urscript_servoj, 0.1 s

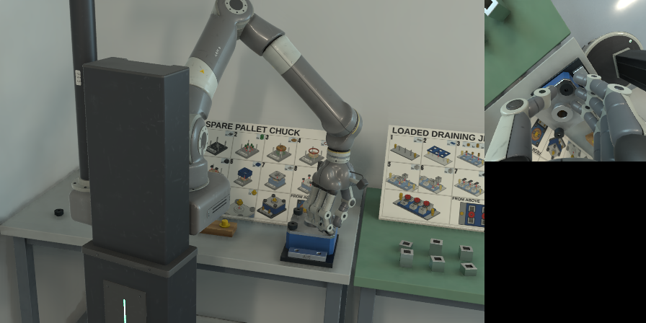R joints -11 48 -65 125 44 60 99, 368 -287 857, -3 2 -100, -89 46 3, 33, tips 0 -27 176, 30 23 178, 0 29 179, -30 22 178. Torso joints 742. Base. Camera -1125 -732 1575, 85 41 -34, 44 -90 3
servoj([-0.1940, 0.8452, -1.1310, 2.1812, 0.7613, 1.0424, 1.7318])
rq_move(200)
set_thumb([0.000, -0.027, 0.176])
set_index([0.030, 0.023, 0.178])
set_middle([0.000, 0.029, 0.179])
set_ring([-0.030, 0.022, 0.178])
set_torso([0.742])
set_base([0.000, 0.000, 0.0000])

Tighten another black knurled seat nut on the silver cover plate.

servoj([-0.1525, 0.7564, -1.0474, 2.1901, 0.6912, 0.9283, 1.3972])
rq_move(196)
set_thumb([0.000, -0.030, 0.176])
set_index([0.030, 0.027, 0.178])
set_middle([0.000, 0.029, 0.178])
set_ring([-0.030, 0.027, 0.178])
set_base([0.000, 0.000, -0.0004])
